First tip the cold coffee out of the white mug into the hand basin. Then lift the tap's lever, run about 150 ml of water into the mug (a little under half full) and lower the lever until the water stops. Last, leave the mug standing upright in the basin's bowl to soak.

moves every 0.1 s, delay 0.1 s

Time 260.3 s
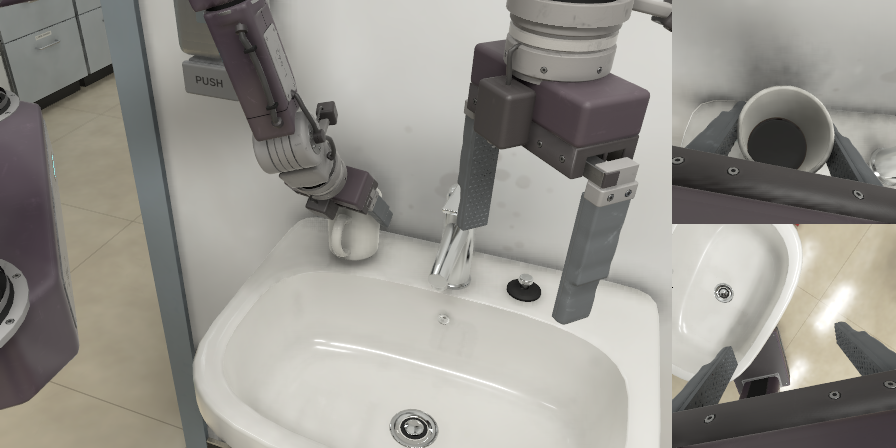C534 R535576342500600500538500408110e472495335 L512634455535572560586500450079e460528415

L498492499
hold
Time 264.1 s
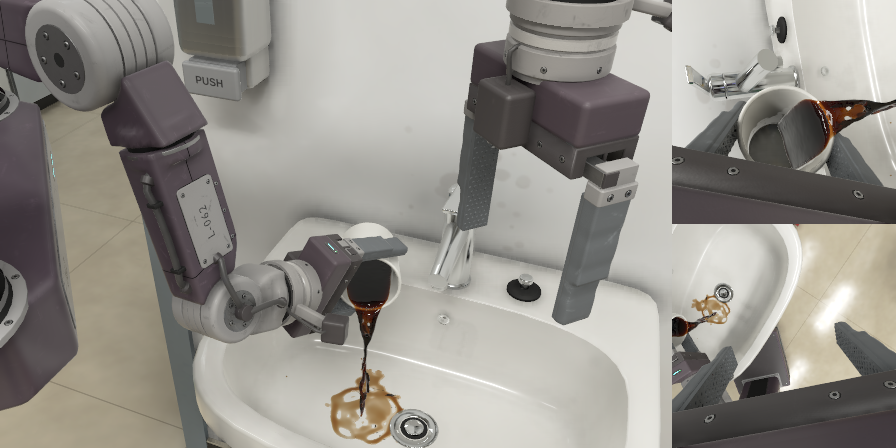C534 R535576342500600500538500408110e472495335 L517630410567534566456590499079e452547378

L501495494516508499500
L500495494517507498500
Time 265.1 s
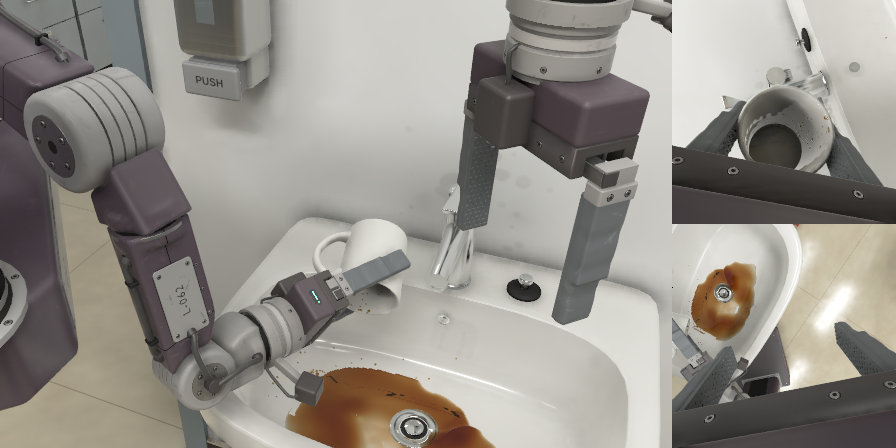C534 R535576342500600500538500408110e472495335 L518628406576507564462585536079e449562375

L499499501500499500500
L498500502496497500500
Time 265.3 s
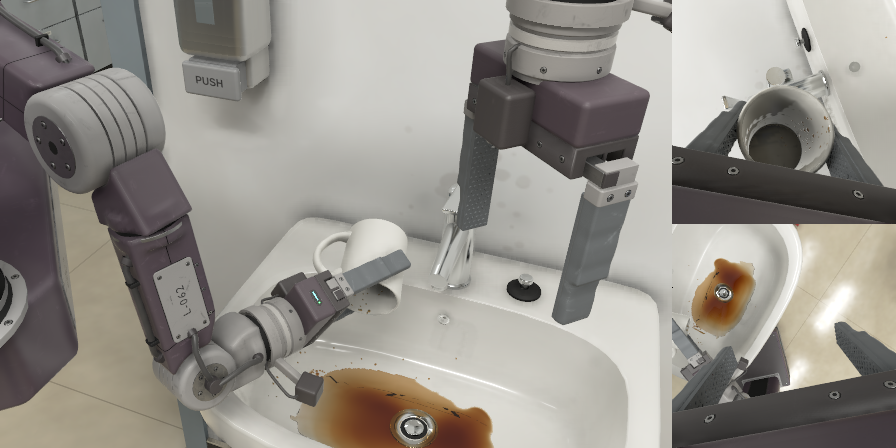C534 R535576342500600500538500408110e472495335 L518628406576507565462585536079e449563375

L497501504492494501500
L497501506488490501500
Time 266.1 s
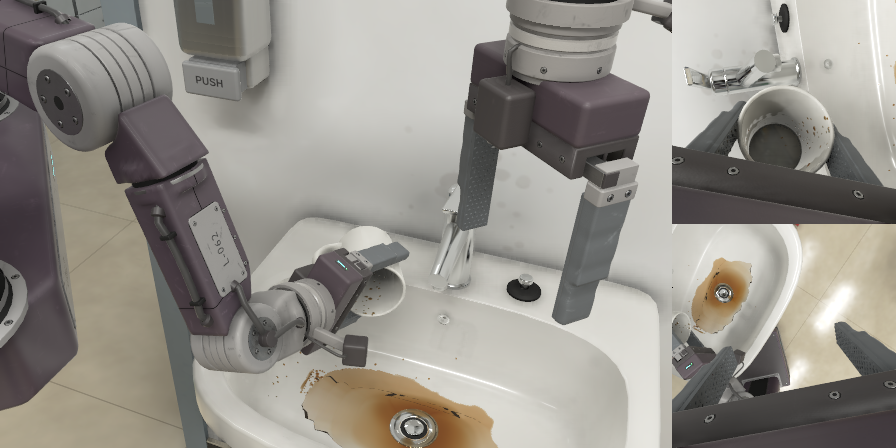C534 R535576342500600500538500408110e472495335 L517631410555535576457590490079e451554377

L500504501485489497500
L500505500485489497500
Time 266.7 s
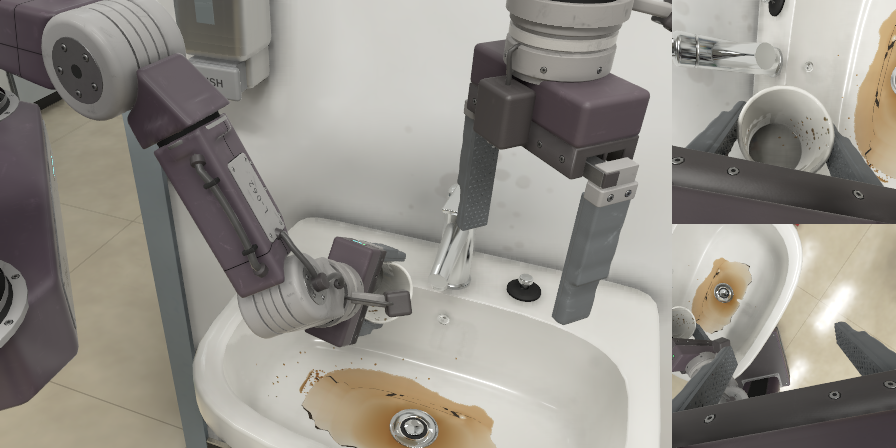C534 R535576342500600500538500408110e472495335 L518636409540559570472581448079e455548382

R498501504500499499480 L502505496486490493500
R499506516502495498500 L503506495486490493500
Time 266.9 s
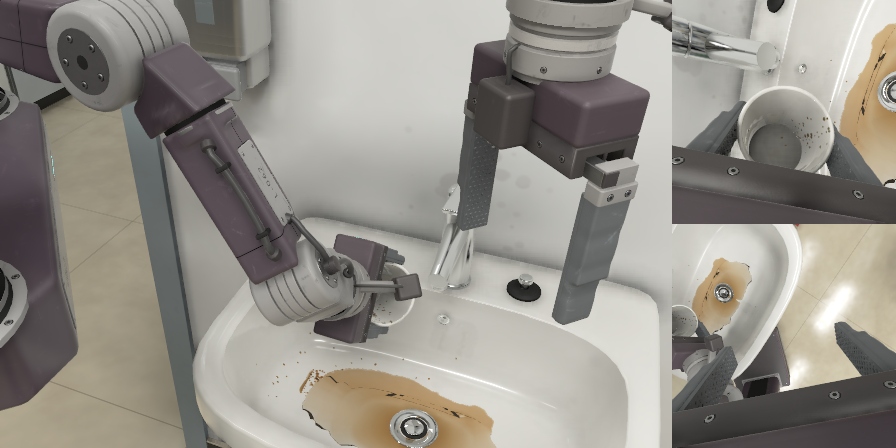C534 R535576342500600500538500408110e472495335 L519637408538563568478577440079e455547382

R499511529504491496464 L503506495486490493500
R500516542506488494500 L504506494486490492500
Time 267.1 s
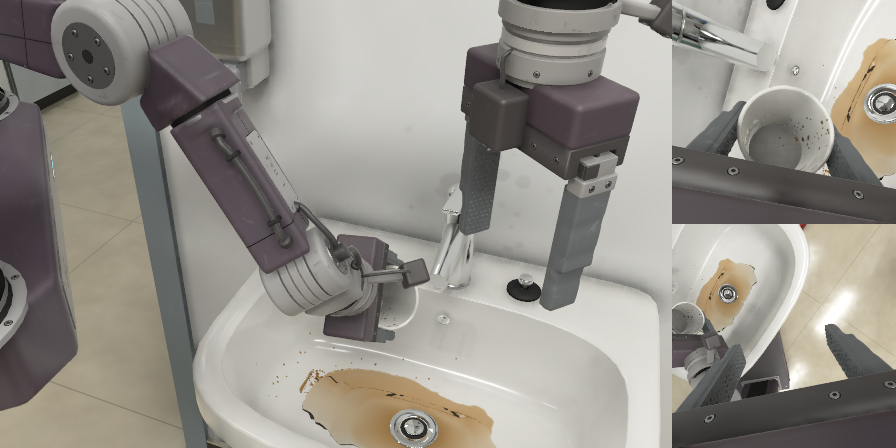C534 R535578347502600502543501410076e472494336 L520639407536568563487571431079e456546384

R499518550507486493481 L505505493486490491500
R499519552507485493500 L505505493486491490500
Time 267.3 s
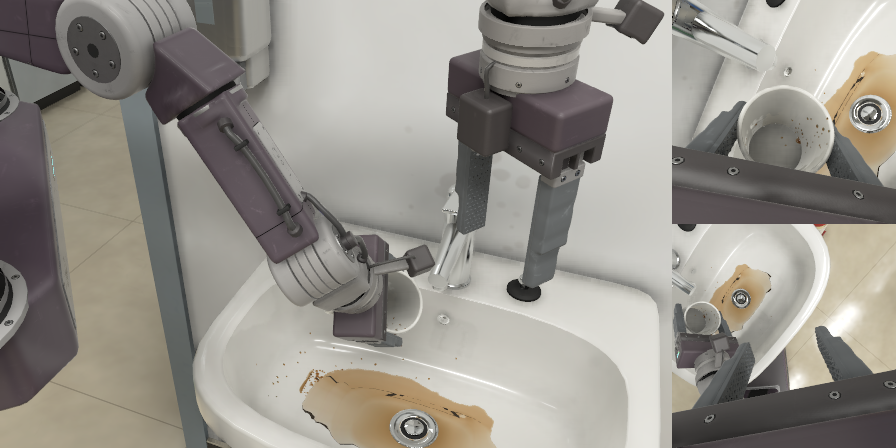C534 R536582356506600507551503414056e472494339 L521641406536573559497564423079e456545385

R499519553508484493500 L506506493487491490500
R499518553508484493500 L507506493488491490500
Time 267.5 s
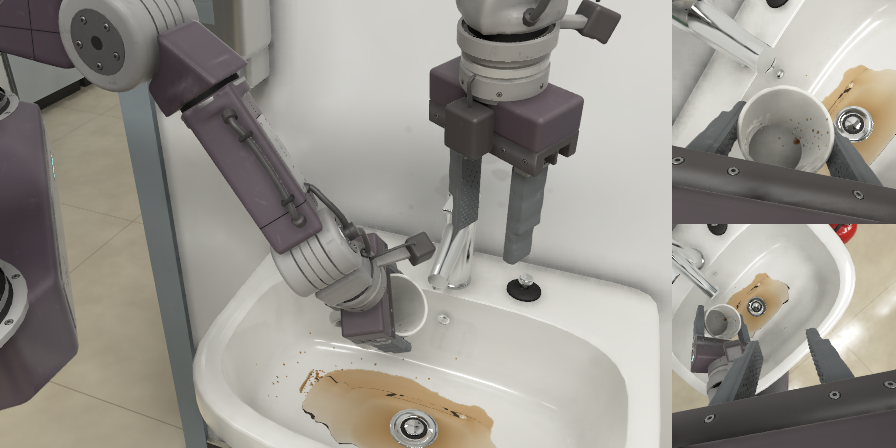C534 R536587370511598514564504423051e472496344 L523643404538576552510553416079e457544387

R499518553508485493500 L508505493488491489500
R500518554508485493500 L508505493488491488500
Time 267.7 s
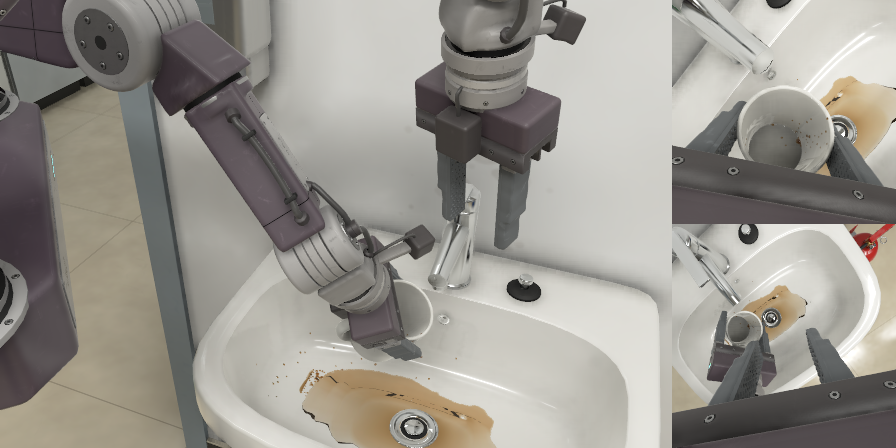C534 R536590379513597519570505429051e472496346 L525644402540578549517546413079e457544387

R499519554508485493500 L508505494488492488500
R500520553508486493500 L509505496488492488500
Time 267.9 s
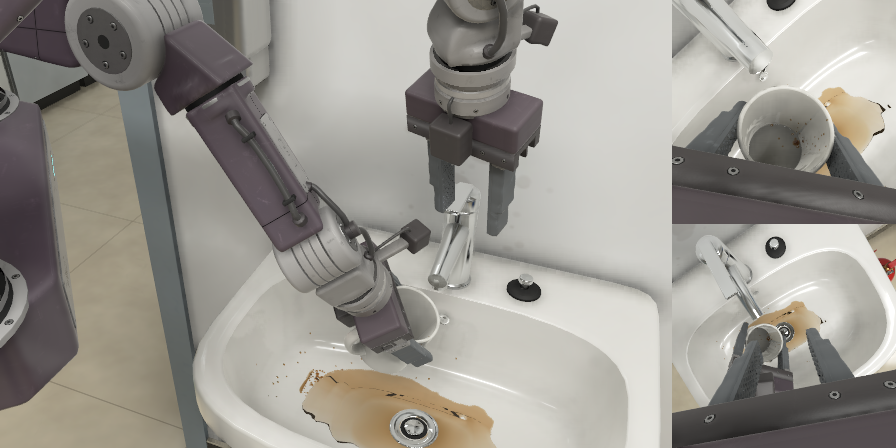C534 R537595390515596525578504437051e474499350 L527645401544578544527536411079e457544388

R500521550508486493500 L511504498488492487500
R500521543507487493500 L512504501489492486500
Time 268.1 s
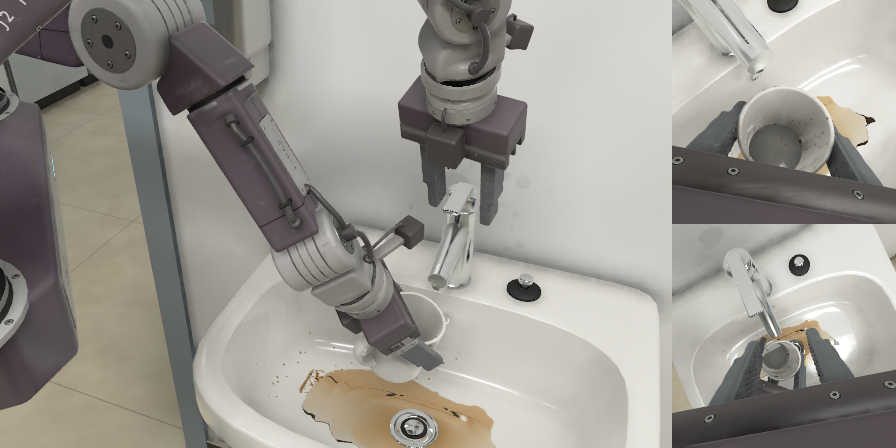C534 R537600401517593532584503446051e476502354 L529647400548578540535524410079e458545389

R501521536507489494500 L512504506490492487500
R502520527506491496500 L513502513492493488500
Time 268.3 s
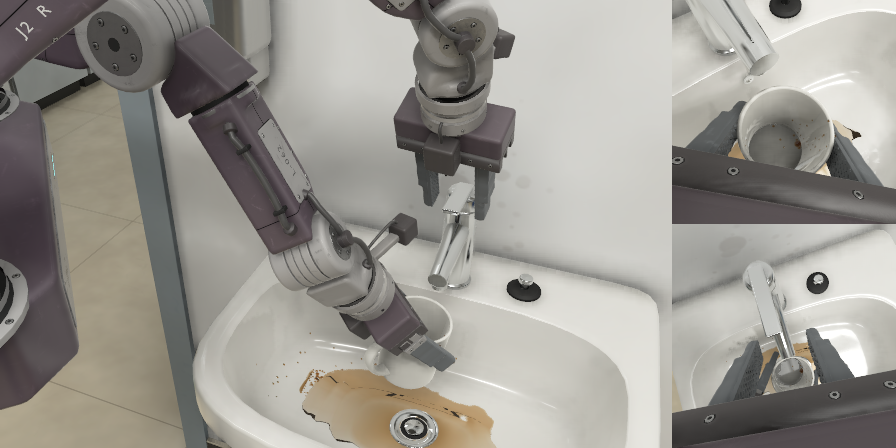C534 R537604410518591538589502454051e478507358 L532648400554576537543513411079e458546390

R502518520504494497500 L513501519494495491500
R502514513502497498500 L510500520496498495500
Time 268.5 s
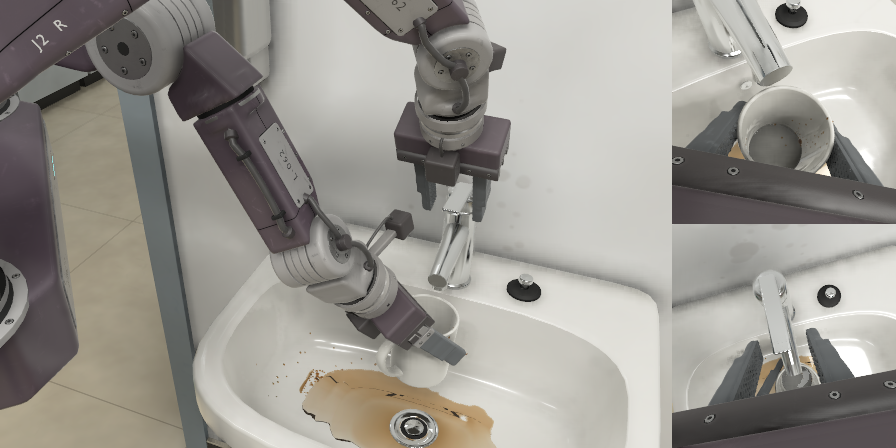C534 R538609415517589542592501460051e480511360 L535649404558574535548504412079e459547392

R501510508 L507498517
R500504503 L502497509500500499500
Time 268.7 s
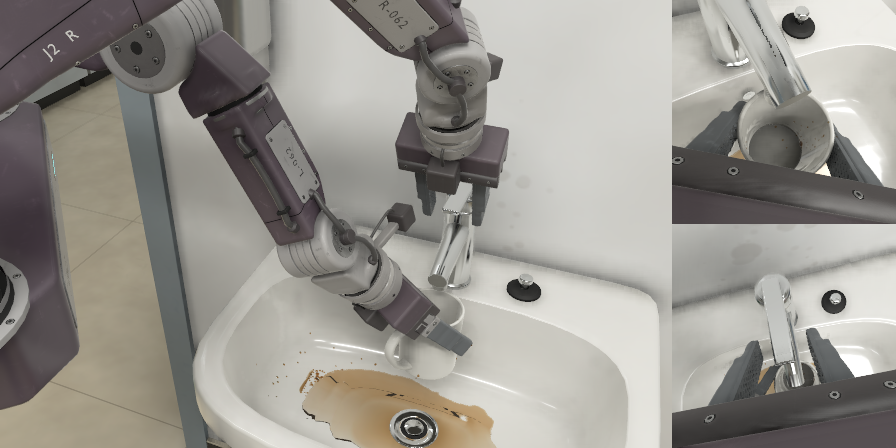C534 R539612418518589543592500461051e481514362 L538649408560573533549500413079e460548395

hold
hold
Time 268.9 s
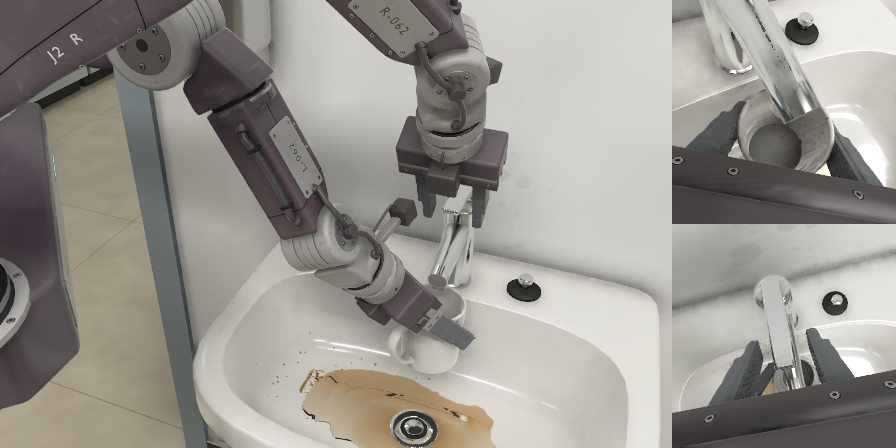C534 R539613418518589543592500461051e482515362 L538649409560573534549500413079e461548397

hold
L499498501
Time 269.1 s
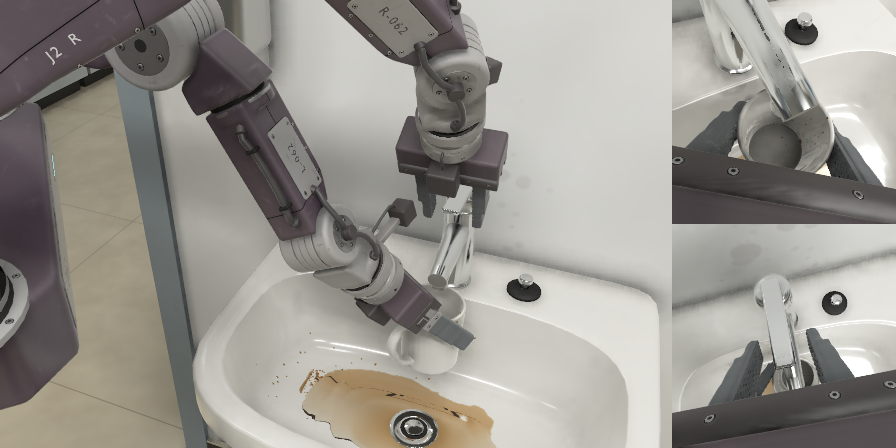C534 R539613418518588543592500461051e482515362 L538649409560573534549500413079e461548396

hold
R498499501
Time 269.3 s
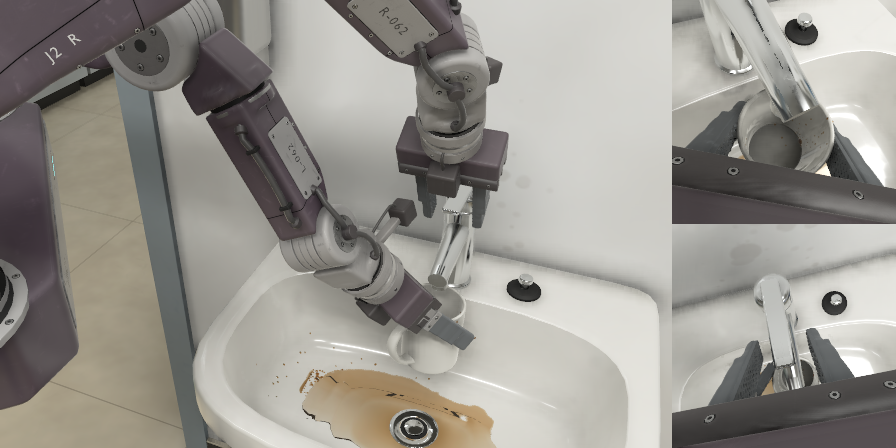C534 R539613418518588543592500461051e482515362 L538649409560573534549501413079e461548397

hold
hold
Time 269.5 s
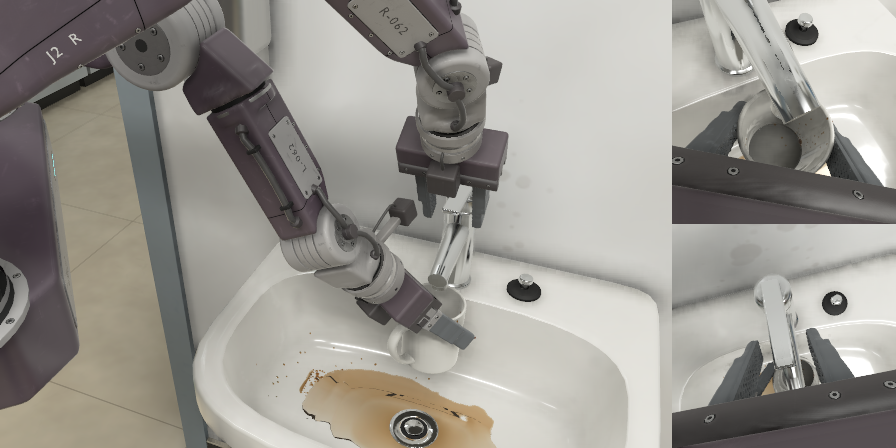C534 R539613418518589543592500461051e482515362 L539649409560573534549500413079e461548397

R498498500500500499460
R497498501499500500460
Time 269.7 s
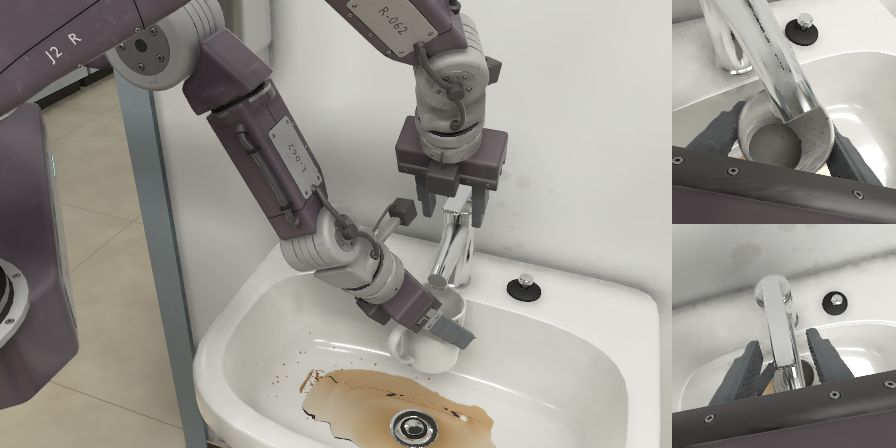C534 R539613418518588543592500461051e482515362 L538649409560573534549501413079e461548397

R497495503494500503460
R498491504487499506470
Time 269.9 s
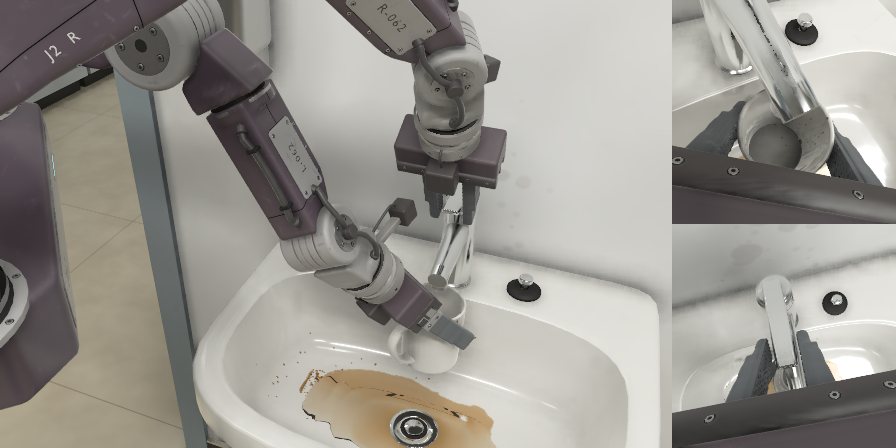C534 R539612418518589542592500461022e481515363 L538649409560573534549501413079e461548397

R499489505483499507500
R499490504484500506500
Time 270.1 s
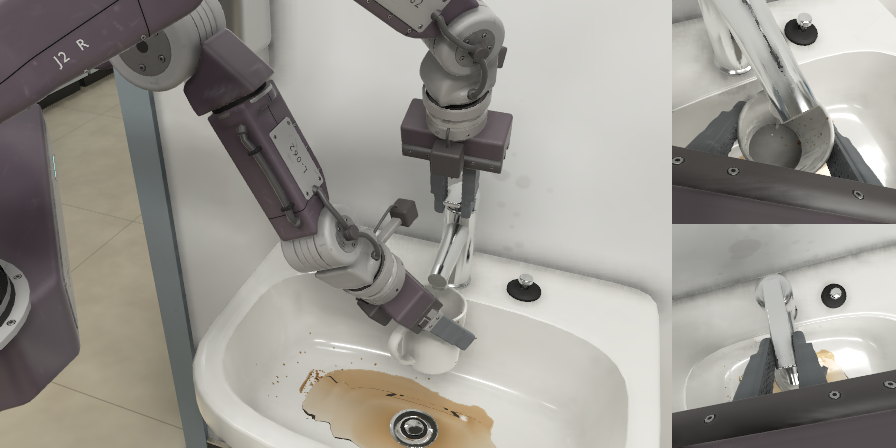C534 R539610419512594530592501461022e481518365 L539649409560573534549501413079e461548397

R499494503491500503500
hold
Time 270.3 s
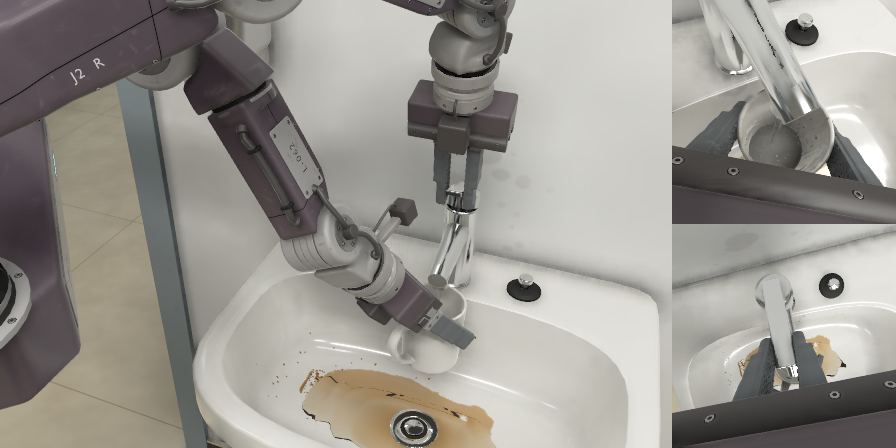C534 R539608420508598519592500461022e483527370 L539649409560573534549500413079e461548397

hold
hold
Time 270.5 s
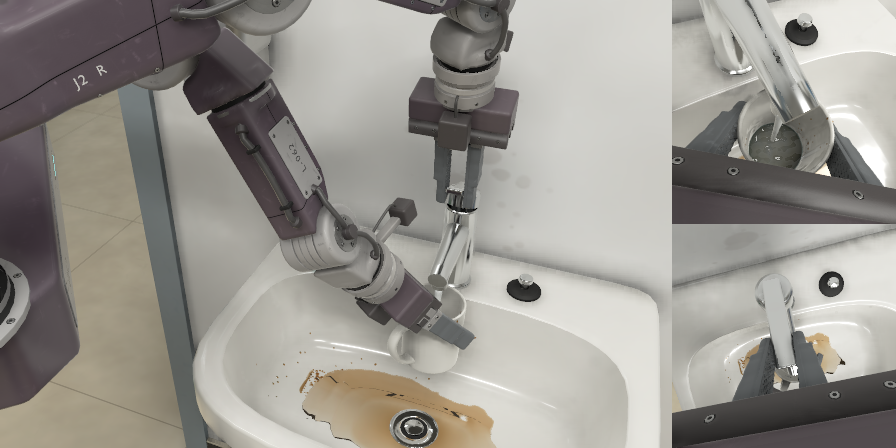C534 R539608420508598519592500461022e483527370 L538649409560573534549501413079e461548397

R498499500
hold
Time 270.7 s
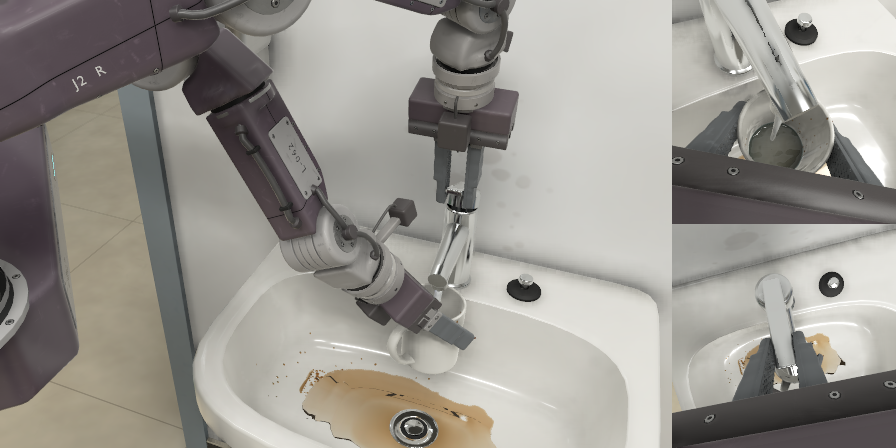C534 R539608420508598519592500461022e483527370 L538649409560573534549501413079e461548397

hold
hold
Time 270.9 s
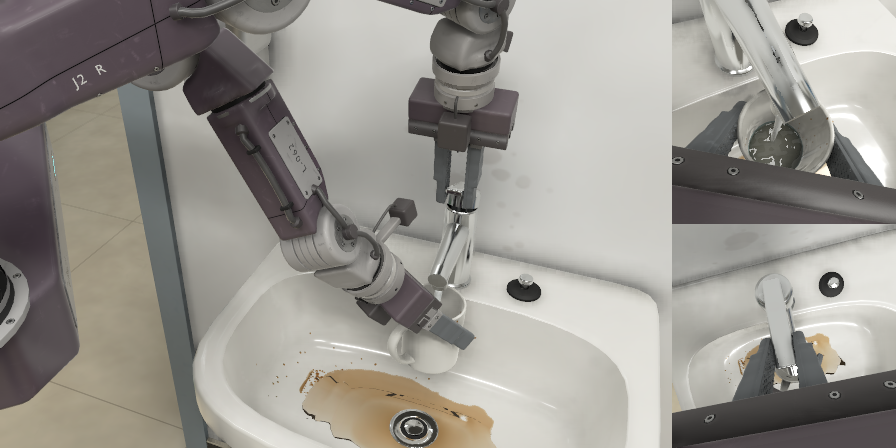C534 R539608420508598519592500461022e483527370 L539649409560573534549501413079e461548397

hold
hold
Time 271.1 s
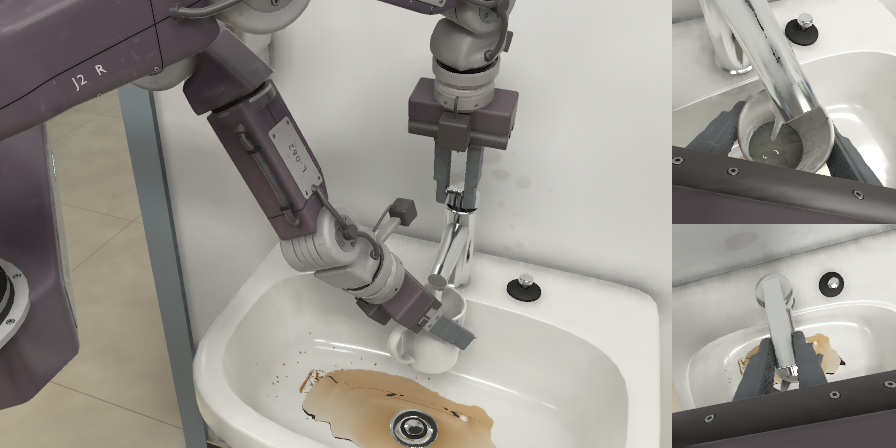C534 R539608420508598519592500461022e483527370 L539649409560573534549501413079e461548397

hold
hold
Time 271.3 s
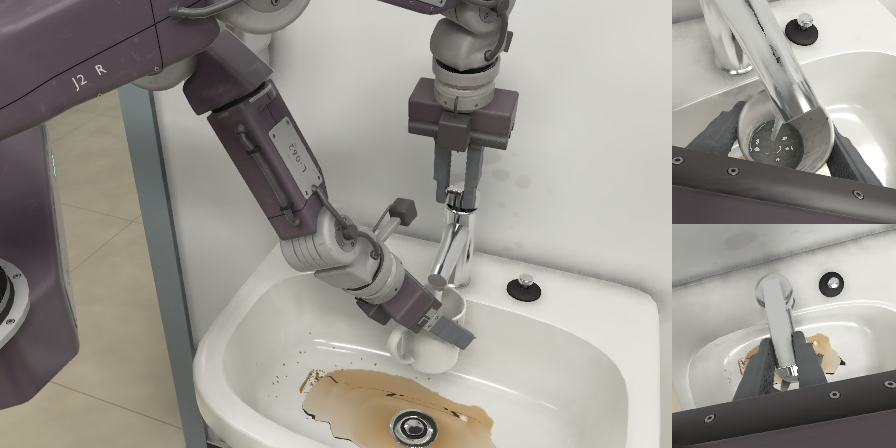C534 R539608420508598519592500461022e483527370 L539649409560573534549501413079e461548397

hold
hold
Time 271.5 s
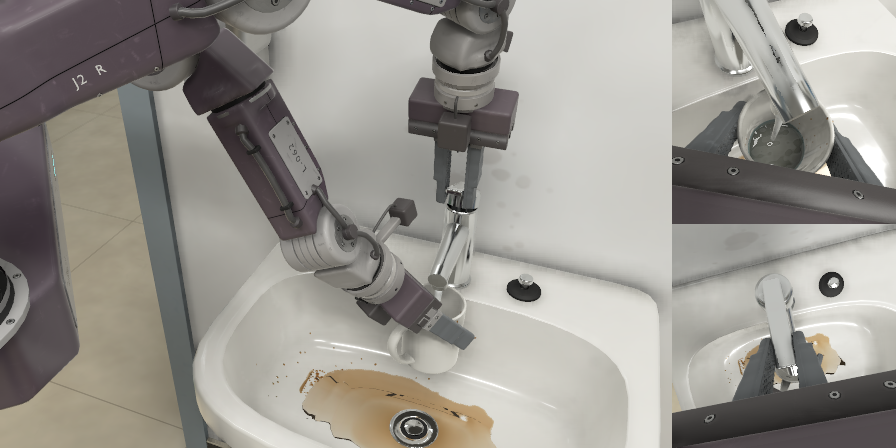C534 R539608420508598519592500461022e483527370 L539649409560573534549501413079e461548397

hold
hold
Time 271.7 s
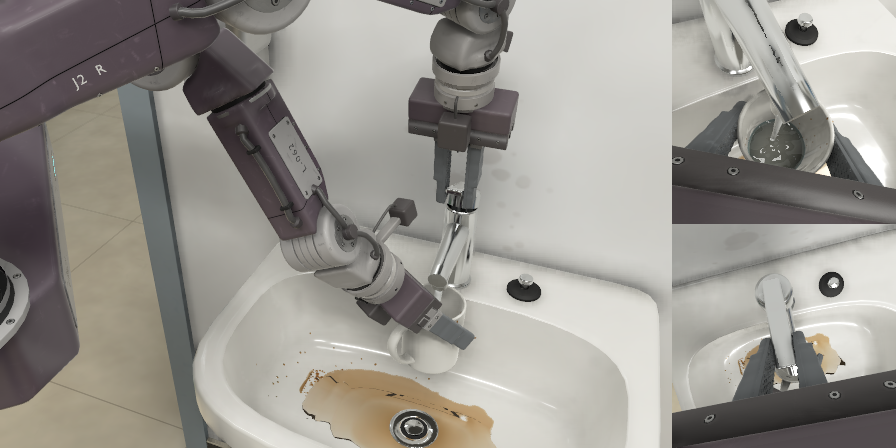C534 R539608420508598519592500461022e483527370 L539649409560573534549501413079e461548397

hold
hold
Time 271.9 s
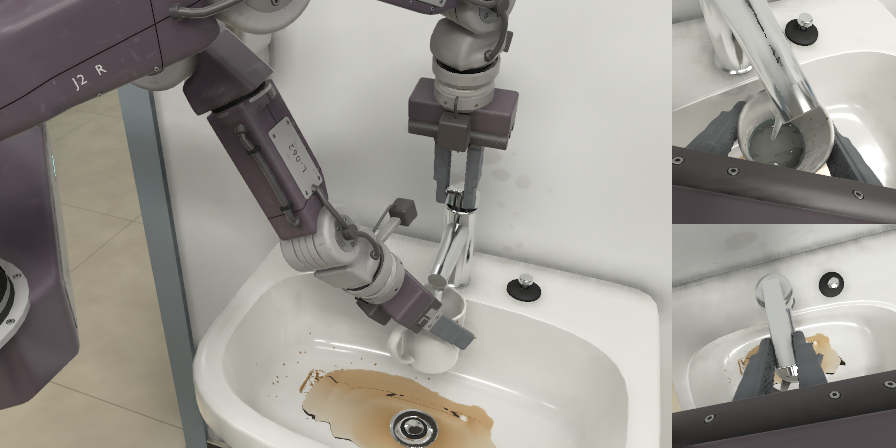C534 R539608420508598519592500461022e483527370 L539649409560573534549501413079e461548397

hold
hold
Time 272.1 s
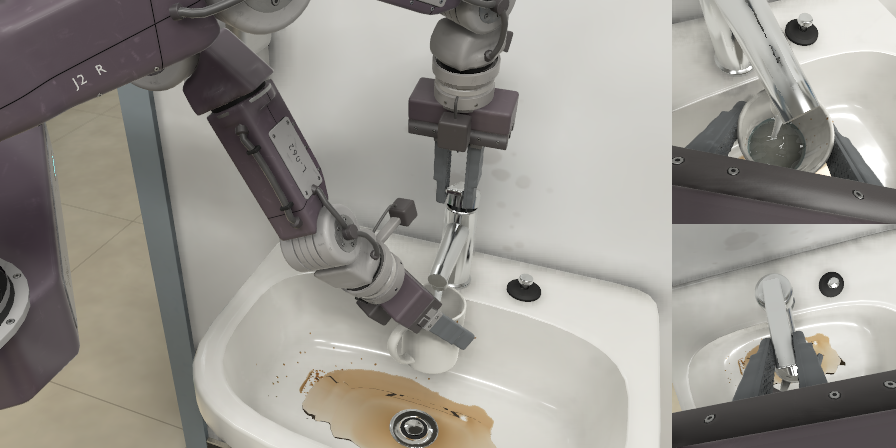C534 R539608420508598519592500461022e483527370 L539649409560573534549501413079e461548397

hold
hold
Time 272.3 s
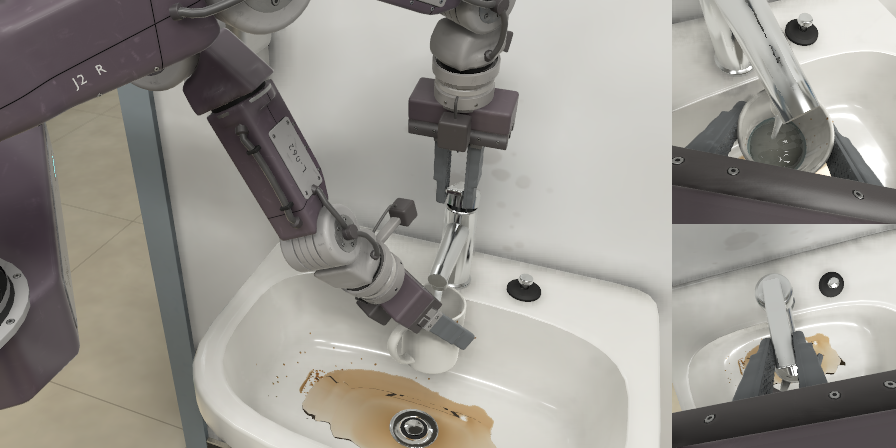C534 R539608420508598519592500461022e483527370 L539649409560573534549501413079e461548397

hold
hold
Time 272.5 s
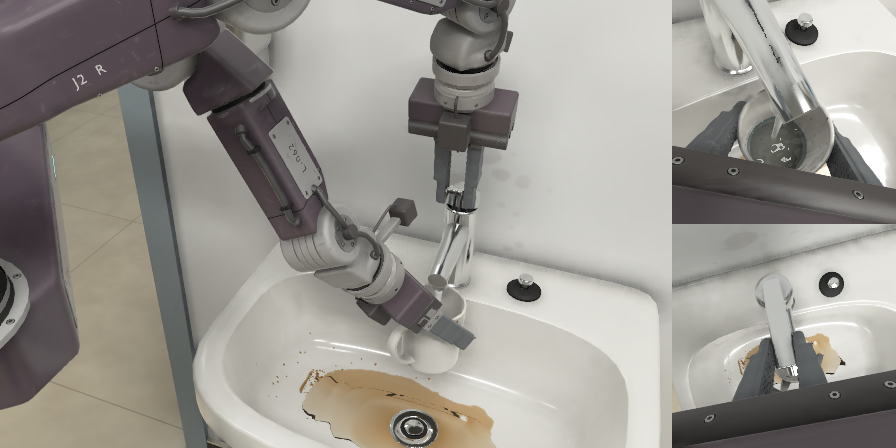C534 R539608420508598519592500461022e483527370 L539649409560573534549501413079e461548397

hold
hold
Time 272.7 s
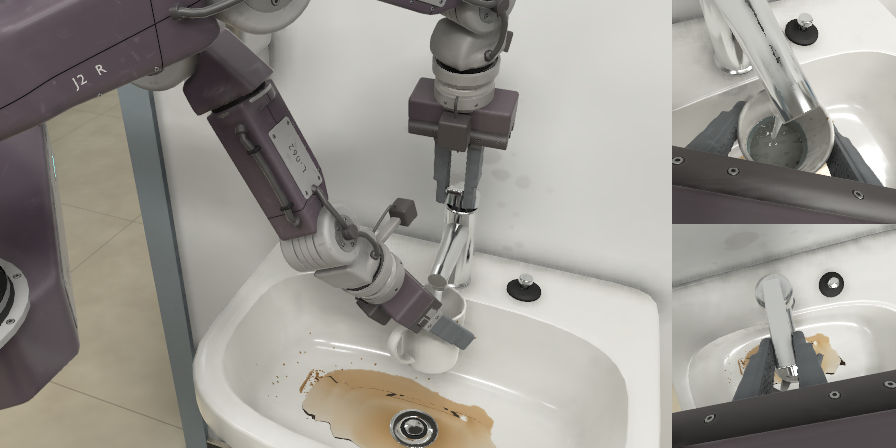C534 R539608420508598519592500461022e483527370 L539649409560573534549501413079e461548397

hold
hold
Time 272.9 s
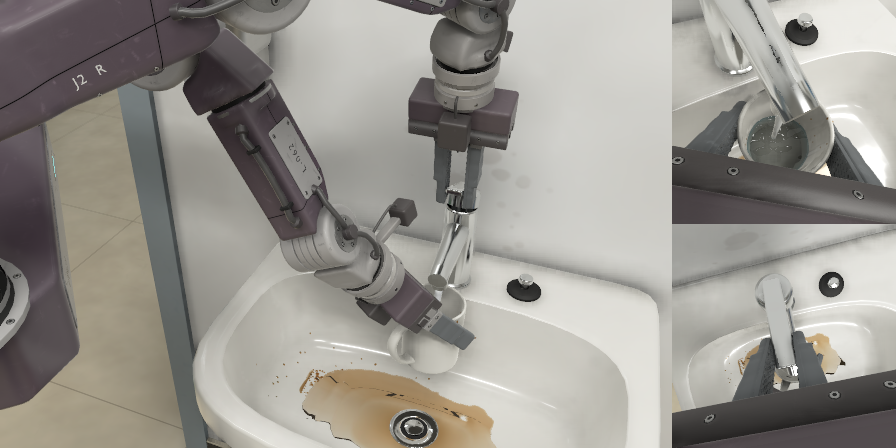C534 R539608420508598519592500461022e483527370 L539649409560573534549501413079e461548397

hold
hold
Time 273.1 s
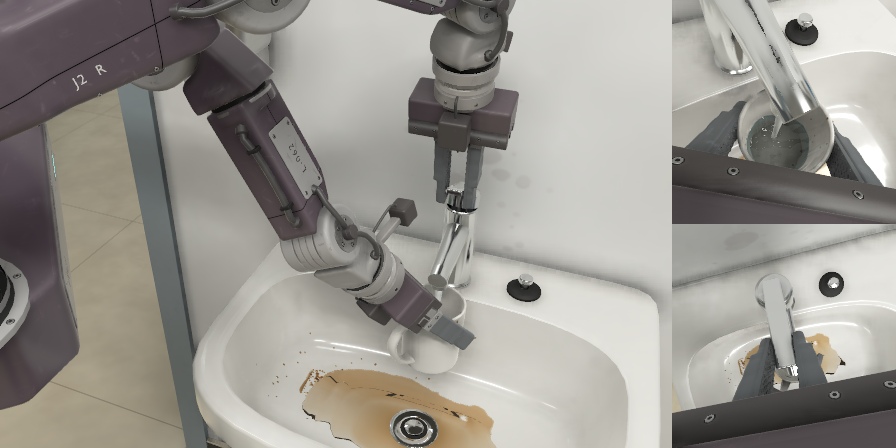C534 R539608420508598519592500461022e483527370 L539649409560573534549501413079e461548397

hold
hold
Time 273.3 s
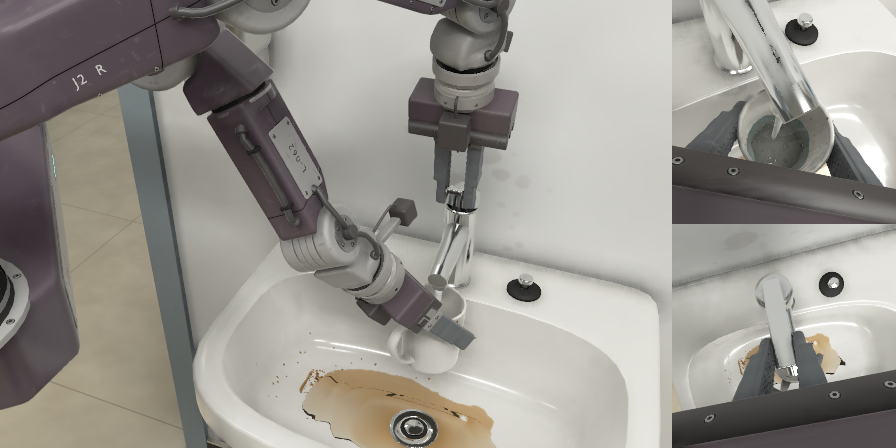C534 R539608420508598519592500461022e483527370 L539649409560573534549501413079e461548397

hold
hold
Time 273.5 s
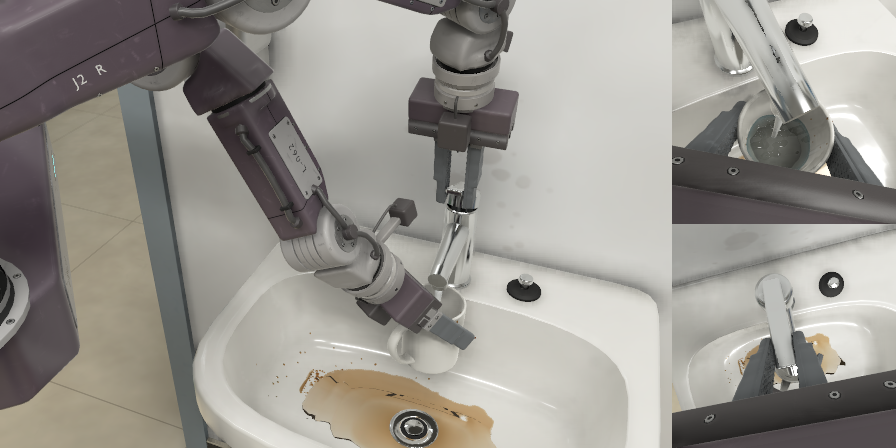C534 R539608420508598519592500461022e483527370 L539649409560573534549501413079e461548397

hold
hold
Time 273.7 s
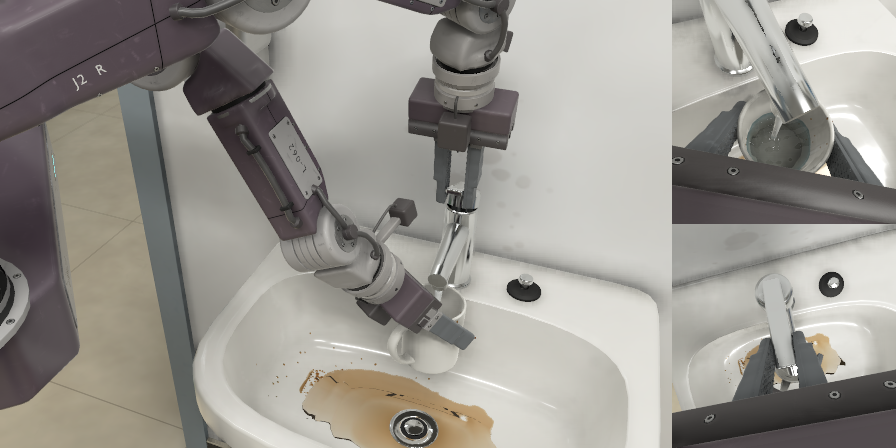C534 R539608420508598519592500461022e483527370 L539649409560573534549501413079e461548397

hold
hold
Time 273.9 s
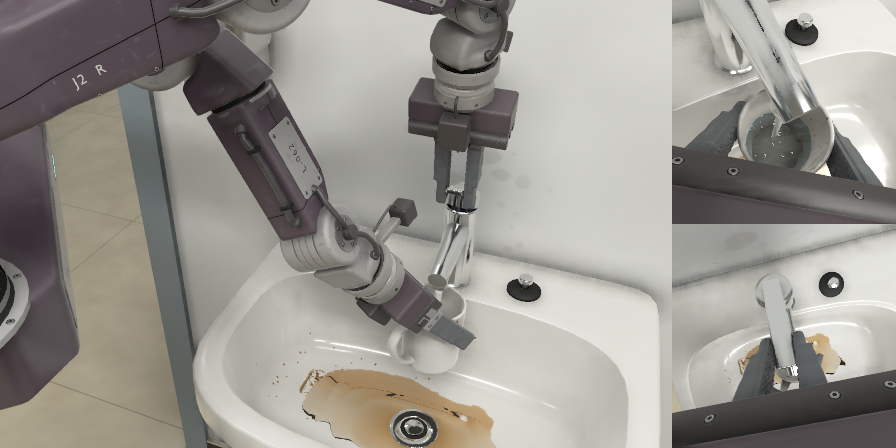C534 R539608420508598519592500461022e483527370 L539649409560573534549501413079e461548397

hold
hold
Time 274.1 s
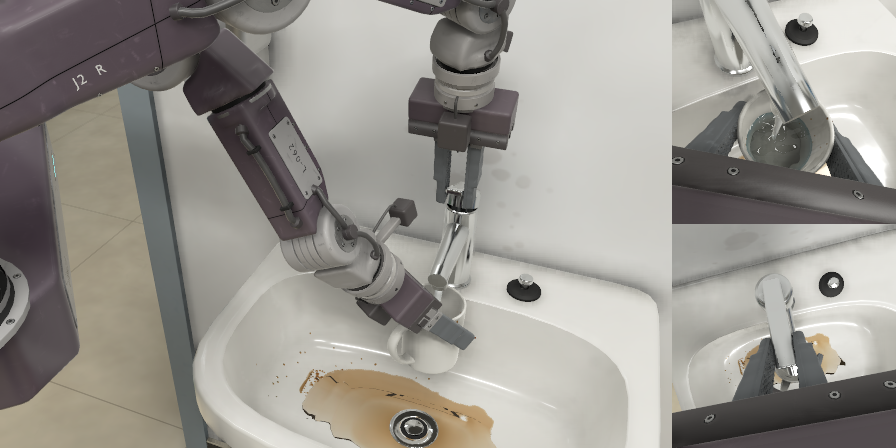C534 R539608420508598519592500461022e483527370 L539649409560573534549501413079e461548397

R498501500503500498500
R497504499507500497500
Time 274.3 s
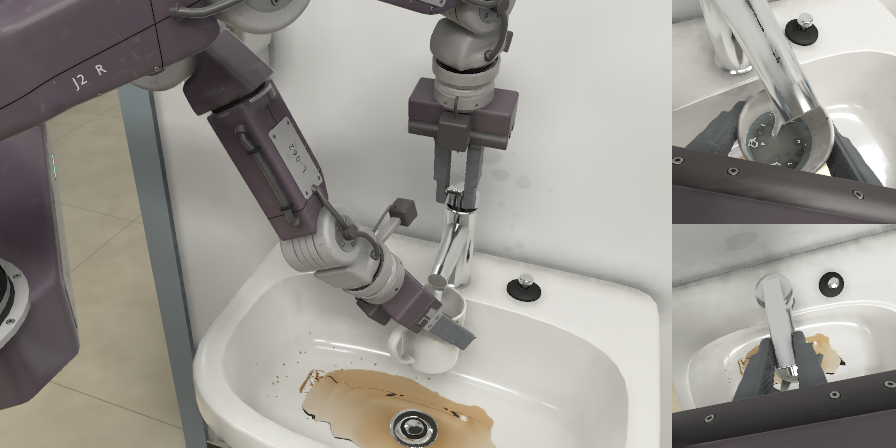C534 R539608419508598520592500461022e483527370 L539649409560573534549501413079e461548397

R497507499512500495500
R496508499515500494500
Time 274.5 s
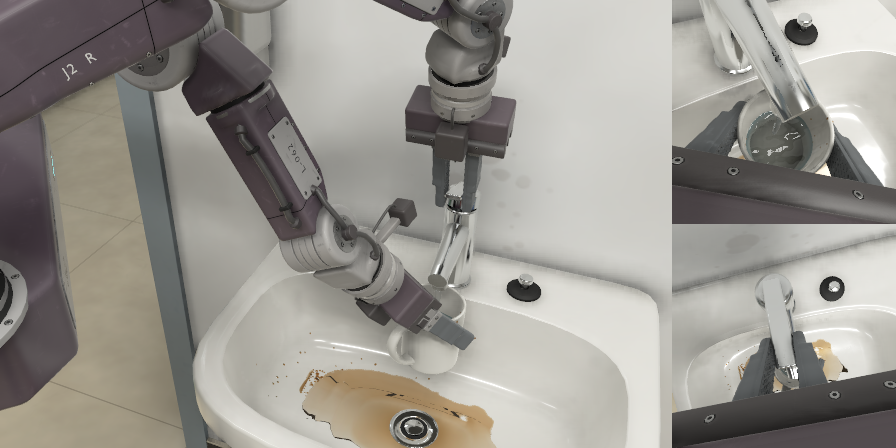C534 R539610419511596527592500462022e482523368 L538649409560572534549501413079e461548397

R496508500515500494500 L499499501
R497507499512501495500
